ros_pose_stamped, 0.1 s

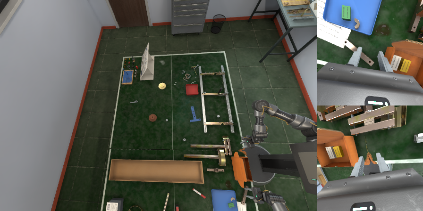R 420 -186 123, 21 23 -95, 3 -97 -23, 36. L 469 225 112, 40 2 -92, 5 -100 0, 48. Base. Camera 1119 -72 1584, 9 -37 -93, -99 0 -10
right_pose: {position: {x: 0.4201, y: -0.1855, z: 0.1231}, orientation: {x: -0.988, y: -0.004, z: -0.105, w: 0.117}}
right_gripper: {position: 0.0364}
left_pose: {position: {x: 0.4693, y: 0.2245, z: 0.1118}, orientation: {x: -0.979, y: -0.025, z: -0.202, w: 0.005}}
left_gripper: {position: 0.0476}
base: {forward: 0.0000, left: 0.0000, turn_left: 0.000}

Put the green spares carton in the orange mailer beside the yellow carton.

right_pose: {position: {x: 0.4203, y: -0.1857, z: 0.1227}, orientation: {x: -0.988, y: -0.004, z: -0.105, w: 0.117}}
left_pose: {position: {x: 0.5122, y: 0.2713, z: 0.1095}, orientation: {x: -0.974, y: -0.063, z: -0.215, w: 0.016}}
left_gripper: {position: 0.0446}
base: {forward: 0.0001, left: 0.0000, turn_left: 0.000}
